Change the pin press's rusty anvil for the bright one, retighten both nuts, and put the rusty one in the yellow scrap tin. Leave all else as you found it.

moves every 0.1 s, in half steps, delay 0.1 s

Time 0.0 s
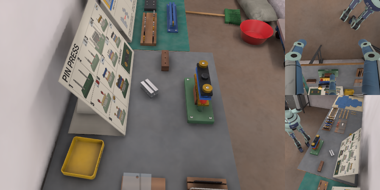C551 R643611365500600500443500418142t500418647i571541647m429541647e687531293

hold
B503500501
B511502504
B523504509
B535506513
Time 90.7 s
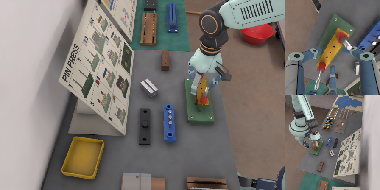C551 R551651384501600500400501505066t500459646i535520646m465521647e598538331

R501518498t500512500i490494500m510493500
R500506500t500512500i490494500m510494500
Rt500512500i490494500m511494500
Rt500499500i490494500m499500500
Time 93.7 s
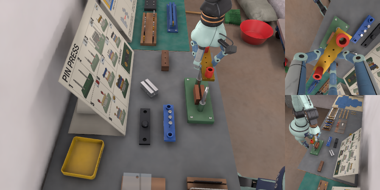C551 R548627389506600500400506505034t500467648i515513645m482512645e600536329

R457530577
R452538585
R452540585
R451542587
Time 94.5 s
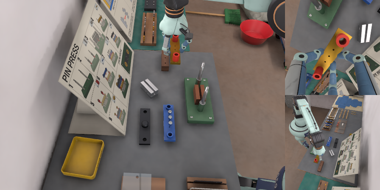C551 R527645425506600499400506505034t500467648i515513645m482512645e578566360

R470544556
R481536535502502501500
R490528519
R494514508
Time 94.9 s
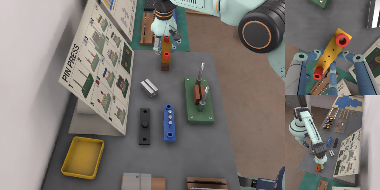C551 R522654434506600499400506505034t500467648i515513644m482512645e574581368

R499504502
hold
hold
hold
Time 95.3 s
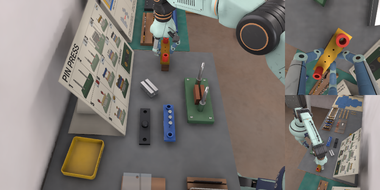C551 R522655434506600500400506505034t500467648i515513644m482512645e574581368

hold
R504510502499496497500
R505522503500494496500
R505528503500496496500
R503526499
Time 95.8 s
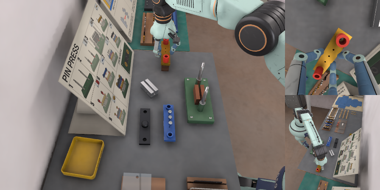C551 R523658435508600500400508503034t500467648i515513644m482512645e573583369

R501520498
R501512498
R500506500
hold
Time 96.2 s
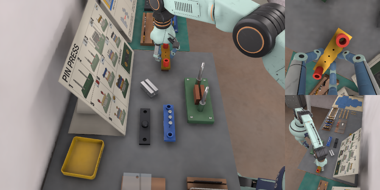C551 R523663435508600500400508502034t500467648i515513644m482512645e573584369

hold
R500502500t500511497i499496499m502495499
Rt500501500i500501500m500500501
Rt500498500i502501500m498501500
Rt500496500i504501500m496502500
Rt500491499i515506501m486506500
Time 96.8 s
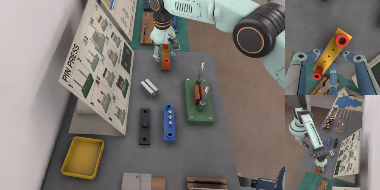C551 R523663435508600500400508503038t500463648i516515644m481514645e573584369

Rt500489499i521508502m481508501
Rt500496499i517506502m486506501
Rt500502500i508502501m493503501
hold
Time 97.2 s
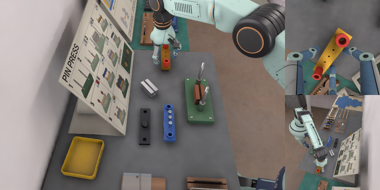C551 R523663435509600500400509503067t500456647i535521647m465521646e573584369

Rt500503500
hold
hold
R500478500
R501454498
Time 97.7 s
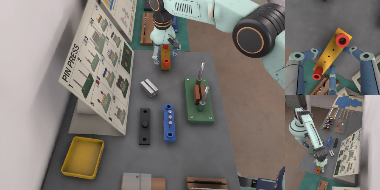C551 R523661435508600500400508503066t500459647i535521647m464521647e573584369

R506434489
R513426475t500499500i501500500
R528422447
R541432424499500502500
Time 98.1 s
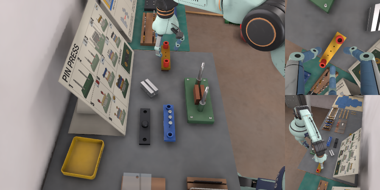C551 R526646429508600500400508503067t500459647i536521647m464521647e577571363

R550436407500500504500
R552446403500502504500m499500500
R553452401498502504500
R553458401498502504500
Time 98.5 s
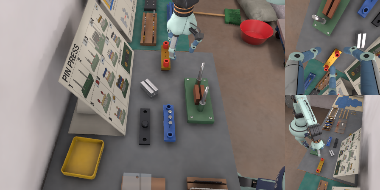C551 R537634408504600501400504503067t500458647i536521647m464521647e589547344

R554462399498502504500
R555466402498502504500t500499500i501501500
R546484418498502504500
R533506438
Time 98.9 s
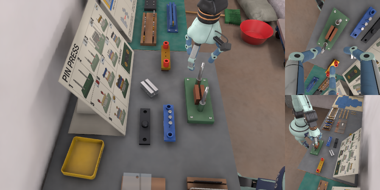C551 R549627388500600501400500505068t500458647i536521646m463521647e603534326

R515536467
R506566489
R500594500
R500608500
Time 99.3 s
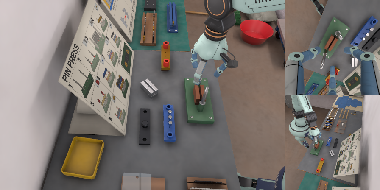C551 R551640383501600500400501505069t500457647i537521646m463521647e602535327

R500602500
R500584500
R500558500
R500534500t500507500i495497500m505497500
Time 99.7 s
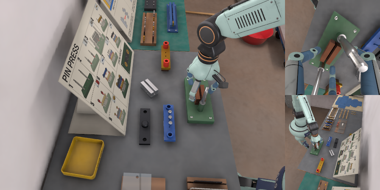C551 R551659383501600500400501505069t500457647i537521646m463521647e595540334

R500516500t500513500i490494500m511494500
Rt500513500i490494500m511494500
Rt500513500i490494500m511494500
R500500500t500501499i490494500m510494500
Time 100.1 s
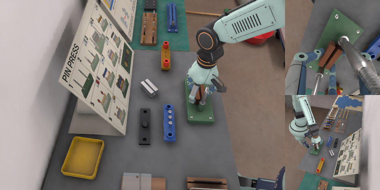C551 R551661383501600500400501505046t500469648i527516647m474516647e594540335

Rt500509496i492495497m509494496
Rt500525488i476485486m524484485
Rt500538479i465477472m535477471
Rt500541476i467476472m533475471
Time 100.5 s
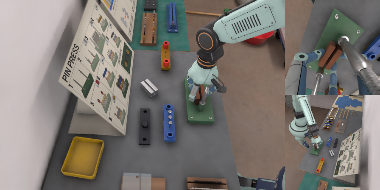C551 R551661383501600500400501505026t500470646i510514641m490513641e594540335

Rt500541475i480476481m520475480
Rt500540476i487476485m514475484
Rt500539477i488475485m513474484
Ri488474485m512473484
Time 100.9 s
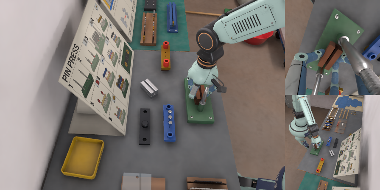C551 R551661383501600500400501505023t500470646i506513640m494513640e594540335

Rt500540476i489474485m511473484
Ri490473486m510472485
hold
Ri492473487m509472486
Ri493472487m508471486
Rt500540475i494472487m507471486
Rt500541475i495471487m506470486
Rt500540477i479479478m521478477
R503486499
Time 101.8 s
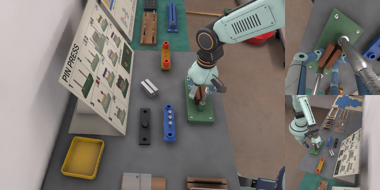C551 R551661383501600500400501505023t500469646i506513640m494513640e594540335

R501468498
R500444500
R500420500
R500400500
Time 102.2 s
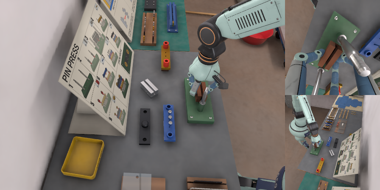C551 R551653383501600500400501505023t500470646i506513640m495513640e599537330

R500386500
R500388500
R500396500
R498420490
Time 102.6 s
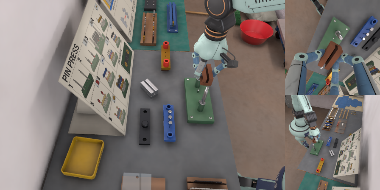C551 R551630383500600500400500505023t500470646i506513640m495513640e606533323

R494450474
R489482449
R482508420
R478524402
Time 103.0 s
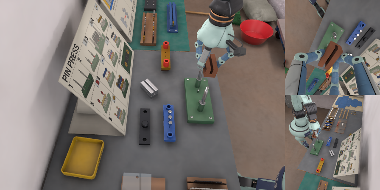C551 R549621375501600501400501505023t500470646i506513640m495513640e610531318

R476532392
R476542392
R477550395497500501500
R481558408
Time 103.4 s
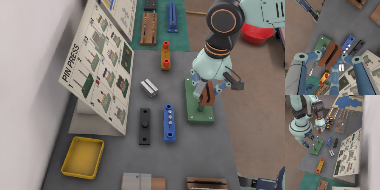C551 R544630352501600501400501505023t500470646i506513640m495513640e613530314

R486570429
R490582459
R495598484
R499600497
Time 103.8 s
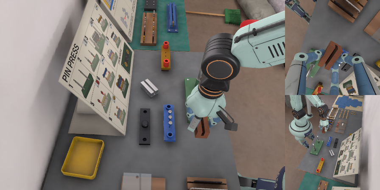C551 R541647339501600501400501505023t500470646i506513640m495513640e605532317

R502586501
R502564501
R502540501
R502520501
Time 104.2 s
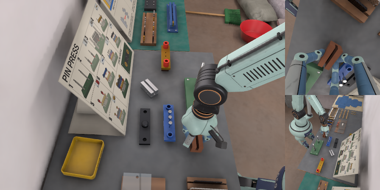C551 R541665339501600500400501505023t500470646i506513640m495513640e595536321

hold
hold
R500498500
hold
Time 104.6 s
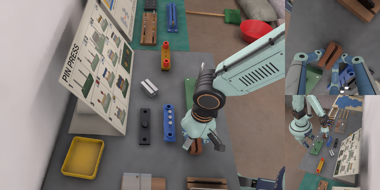C551 R542666339500600500400500505023t500470646i506513640m495513640e594537321

R500500500t500521491i488489490m512489490
Rt500500501i499500500m501500500
Rt500498500i502501500m498501500
Rt500496500i504501500m496501500
